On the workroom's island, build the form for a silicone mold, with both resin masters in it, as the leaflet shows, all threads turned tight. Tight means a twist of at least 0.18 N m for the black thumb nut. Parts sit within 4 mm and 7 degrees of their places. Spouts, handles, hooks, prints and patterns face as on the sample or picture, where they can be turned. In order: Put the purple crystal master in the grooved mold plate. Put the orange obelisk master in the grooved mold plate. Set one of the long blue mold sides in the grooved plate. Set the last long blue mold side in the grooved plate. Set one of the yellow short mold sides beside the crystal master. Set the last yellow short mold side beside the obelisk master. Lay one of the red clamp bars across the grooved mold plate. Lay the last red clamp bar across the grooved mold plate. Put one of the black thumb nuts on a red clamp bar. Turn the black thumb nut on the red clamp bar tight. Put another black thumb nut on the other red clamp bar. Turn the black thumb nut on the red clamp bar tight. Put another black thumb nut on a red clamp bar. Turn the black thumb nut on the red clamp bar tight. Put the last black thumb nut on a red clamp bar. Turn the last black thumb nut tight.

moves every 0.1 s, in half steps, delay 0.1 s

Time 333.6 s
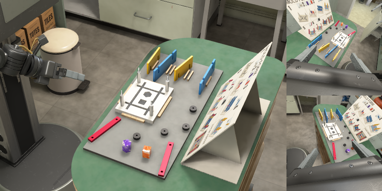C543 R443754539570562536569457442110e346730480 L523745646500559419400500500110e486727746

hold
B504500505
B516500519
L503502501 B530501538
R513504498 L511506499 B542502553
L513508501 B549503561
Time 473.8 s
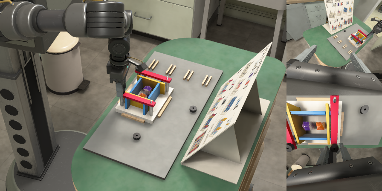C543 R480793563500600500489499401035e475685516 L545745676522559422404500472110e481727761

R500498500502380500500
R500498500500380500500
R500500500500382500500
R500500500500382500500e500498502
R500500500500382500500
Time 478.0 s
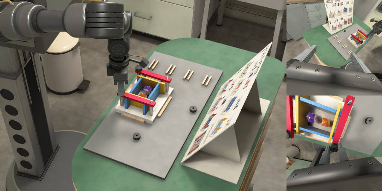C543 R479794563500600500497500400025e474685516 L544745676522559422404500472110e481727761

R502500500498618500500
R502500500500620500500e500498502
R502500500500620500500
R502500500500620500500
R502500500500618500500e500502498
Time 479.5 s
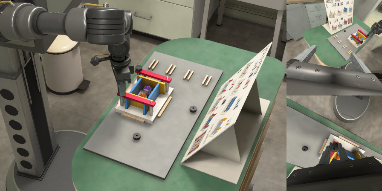C543 R480794563500600500478500597025e475688514 L545745676522559422404500472110e481727761

hold
R500500498500480500500
R500500498500444500500
R500500500500412500500
R500498500500392500500e498492502
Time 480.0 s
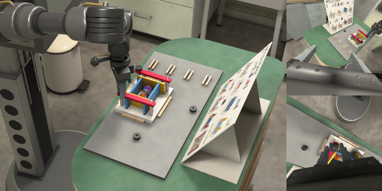C543 R480794563500600500465500593034e475688514 L545745676522559422404500472110e481727761

R500500500500386500500
R500500500500384500500
R500500500500382500500e501496504
R500498500500380500500
R500498500500380500500
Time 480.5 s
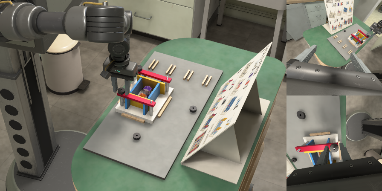C543 R480794563500600500402500522034e475687515 L545745676522559422404500472110e481727761

R500500500500380500500e501496504
R500500500500380500500
R500500500500380500500
R498500500500380500500e499494504
R500500498500382500500
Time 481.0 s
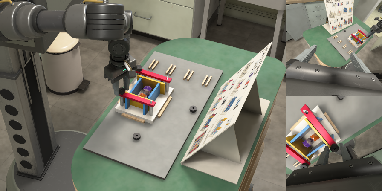C543 R480794563500600500433500426034e475686515 L545745676522559422404500472110e481727761

R500500498500382500500
R500500500500382500500e501496504
R500500500500382500500
R500500500500380500500
R500500500500380500500e500496502
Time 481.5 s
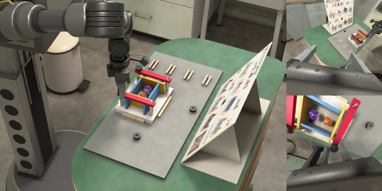C543 R480794563500600500530500405034e475685516 L545745676522559422404500472110e481727761

R500500500500380500500
R500498500500380500500
R500500500500382500500e500494502
R500500500500382500500
R500500500500380500500
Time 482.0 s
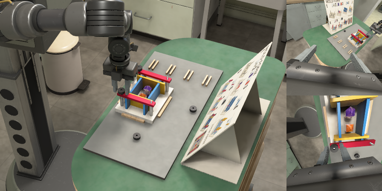C543 R480794563500600500598500478034e475684517 L545745676522559422404500472110e481727761

R498500500500382502500e500496502
R498500498500382502500
R500500500500382500500e499490504
R500500500502382500500
R500500500500394500500
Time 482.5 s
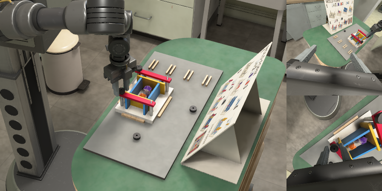C543 R480794563500600500568500573034e475683518 L545745676522559422404500472110e481727761

R500498498500420500500
R500500500500452500500
R500500500500478500500
hold
hold
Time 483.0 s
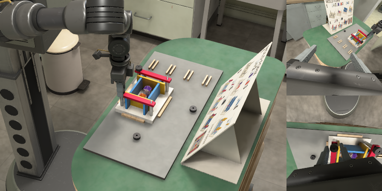C543 R480794563500600500514500599034e475683518 L545745676522559422404500472110e481727761

R500500500500502500466
hold
R500500498500500500500
hold
hold
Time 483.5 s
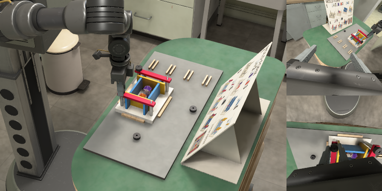C543 R480794563500600500514500599024e475683518 L545745676522559422404500472110e481727761

hold
R500500500500506500500
R500500500500536500500e501496504
R500500500500572500500
R500500500500598500500
R500500500500612500500e500502498
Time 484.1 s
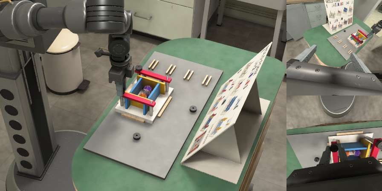C543 R480794563500600500537500593024e475683518 L545745676522559422404500472110e481727761

R500500500500616500500
R500500500500620500500
R500500500500618500500e500504498
R500500500500618500500
R500500502500618500500
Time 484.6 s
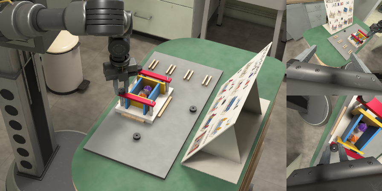C543 R480794563500600500598500517024e475684517 L545745676522559422404500472110e481727761

R500500502500620500500e502504500
R500500502500620500500
R500500502500620500500
R500500500500620500500e500504500
R500500500500618500500
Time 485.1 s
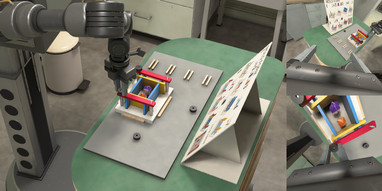C543 R480794563500600500564500423024e475685516 L544745676522559422404500472110e481727761

R500500500500618500500
R502500500500620500500e500502502
R502500500500618500500
R502500500500620500500
R502500500500620500500e500504500
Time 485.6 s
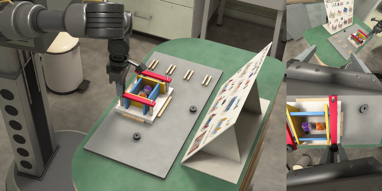C543 R479794563500600500466500406024e475686516 L544745676522559422404500472110e481727761

R502500500500620500500
R500500500500618500500
R500500500500618500500e500502498
R500500500500620500500
R500500500500620500500
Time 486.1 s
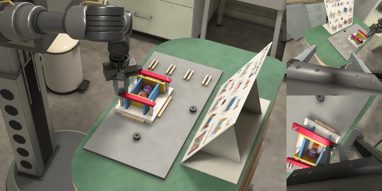C543 R480794563500600500402500482024e475687515 L545745676522559422404500472110e481727761

R500500500500620500500e500500498
R500500500500620500500
R500500500500620500500
R500500500500614500500
R500500500500592500500e502502498
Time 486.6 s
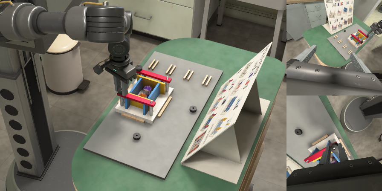C543 R480794563500600500436500576024e475688515 L545745676522559422404500472110e481727761

R500500500500564500510
R500500500500500500500
hold
hold
hold
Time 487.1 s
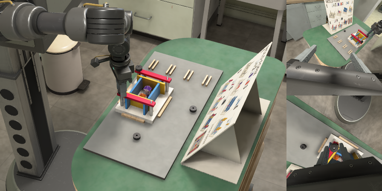C543 R480794563500600500465500594034e475688514 L545745676522559422404500472110e481727761

hold
R498500500500500500466
hold
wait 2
R498500500500502500500
R498500500500512500500
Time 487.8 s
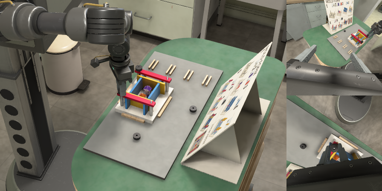C543 R480794563500600500465500594024e475688514 L545745676522559422404500472110e481727761

R498500500500522500500
R498500500500524500500
R498500500500518500500
hold
R498500500500506500500
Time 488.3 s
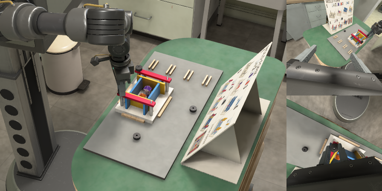C543 R480794563500600500477500597024e475689514 L545745676522559422404500472110e481727761

hold
hold
R498500500500502500513
hold
hold
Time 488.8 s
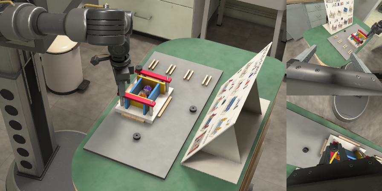C543 R480794563500600500479500598024e475689514 L545745676522559422404500472110e481727761

hold
hold
hold
R502488500
R502476498500498500500
R502466491500486500500
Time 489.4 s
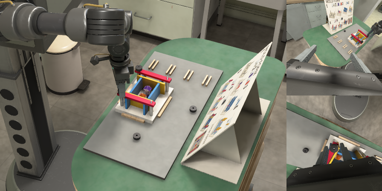C543 R480793563500600500480500598037e475688514 L545745676522559422404500472110e481727761

R505464483500470500500
R509472472500448500500e475472476
R515484461500430500506e474482470
R518502452500412500500e475498464
R521514447500400500500e479512461
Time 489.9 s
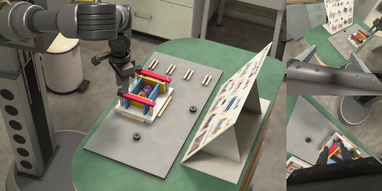C543 R481786558500600500448500586037e469682509 L544745676522559422404500472110e481727761

R518524446500396500500e481518465
R520528445500394500500e484520468
R519532450500394500500e485538462
R517532450500392500500e485542464
R517534450500392500500e483536464
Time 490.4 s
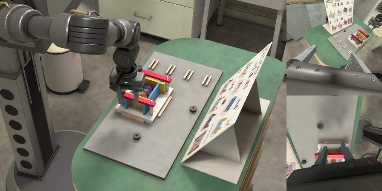C543 R487792545500600500401500513043e465687500 L545745676522559422404500472110e481727761

R517534450500394498500e484540468
R518536452500396498500e487542474
R516538454500396498500e485544472
R515536461500404500500e488536478
R512532467500420500500e491536483
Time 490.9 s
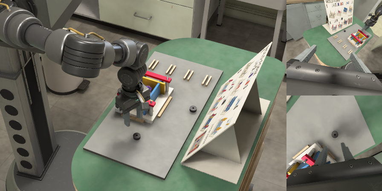C543 R491801532500600500430500429043e461697492 L545745676522559422404500472110e481727761

R510522476500442498500e492532487
R505514485500462498500e492524487
R501506494500480500500
hold
R500500500
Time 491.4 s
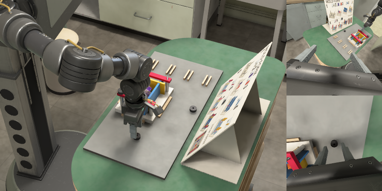C543 R493806527500600500470500405043e459704488 L545745676522559422404500472110e481727761

hold
hold
hold
R500508500
R500518500
R500528500
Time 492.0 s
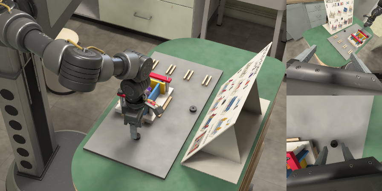C543 R493807527500600500470500405043e459704489 L544745676522559422404500472110e481727761

R502532500
R502526500
R500516500
R500506500
hold
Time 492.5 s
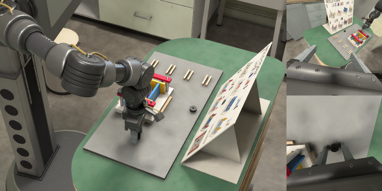C543 R493813527499600500470500405043e460709489 L545745676522559422404500472110e481727761

hold
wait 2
R500500500500500498460
R498500500500500498460
R498500500500500500460
R500500500500500500460
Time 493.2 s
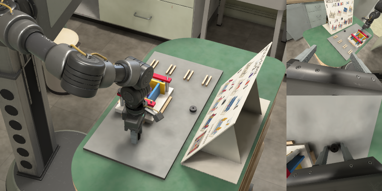C543 R493813527500600500470500405033e460709489 L545745676522559422404500472110e481727761

hold
hold
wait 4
R500490500
R500478500500498500500
R500462502500490500500
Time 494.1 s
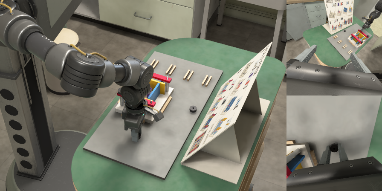C543 R493812527500600500470500405024e460709489 L545745676522559422404500472110e481727761

R501452506500476500500
R504446509500456502500
R506446513500436502500e505452513
R509452517498420500500e510452521
R510460521498408500500e512460522
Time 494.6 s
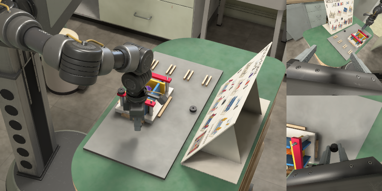C543 R494800529500600500506500400024e459700490 L545745676522559422404500472110e481727761

R513466524500402500500e512466522
R513470526500400500500e513466524
R515472526500400500500e516466530
R515474528500400500500e516468530
R516476532500400502500e518472533
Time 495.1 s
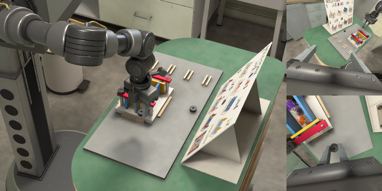C543 R498792535500600499580499440024e463690496 L545745676522559422404500472110e481727761

R516478534500400502500e519474535
R518482533500402500500e516476534
R518486533502400500500e517478536
R518494533500400500500
R518500533500402500500
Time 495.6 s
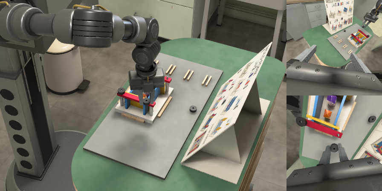C543 R502787544500600500597500523024e467684505 L545745676522559422404500472110e481727761

R516504530500414500500
R513508526500428500500
R509508517500450500500
R506506511500468500500
R503502506502482500500
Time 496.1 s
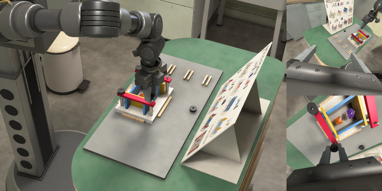C543 R506789550500600499565500576024e472682513 L545745676522559422404500472110e481727761

hold
R498500498500500500500
hold
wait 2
R500502500
R500506500
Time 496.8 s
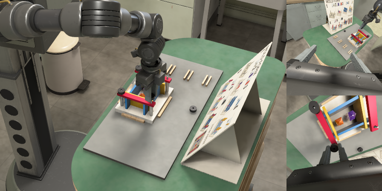C543 R506789550500600500561500579024e472682513 L545745676522559422404500472110e481727761

R500512500
R500514498
R500516498
R500516498
R500514500
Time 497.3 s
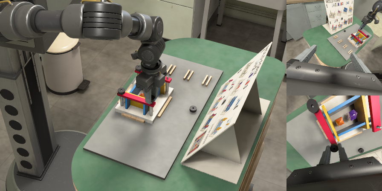C543 R506791550500600500561500579024e473684513 L545745676522559422404500472110e481727761

R500508500
hold
hold
R498502500500520500500
R498502500500544500500
